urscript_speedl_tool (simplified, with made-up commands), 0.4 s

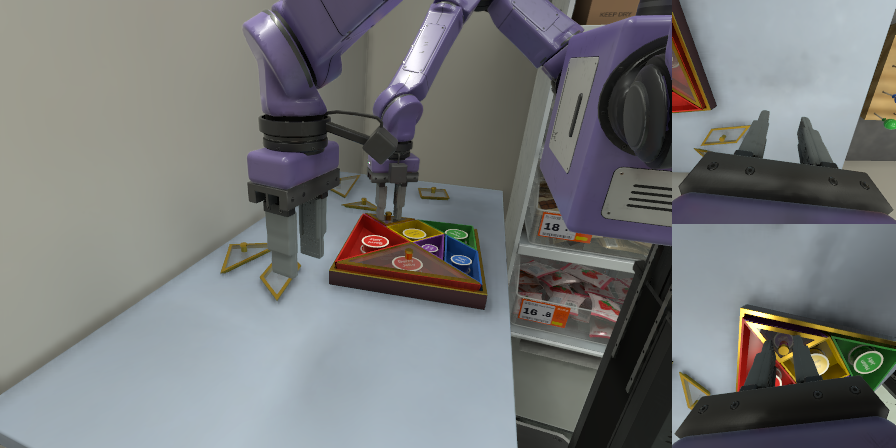R 116 296 739, -1 100 0, 99 1 13, 26. L -39 202 373, 0 100 0, -52 0 -86, 41. Base. Camera 355, 1 40 92, 100 -1 0

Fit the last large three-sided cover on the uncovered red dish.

right: speedl(in_tool([0.155, -0.025, -0.077, 0.00, 0.00, 0.00]), a=5)
right: rq_move(183)
left: speedl(in_tool([0.000, 0.000, 0.000, 0.00, 0.00, 0.00]), a=5)
left: rq_move(143)
set_base([0.000, 0.000, 0.000])
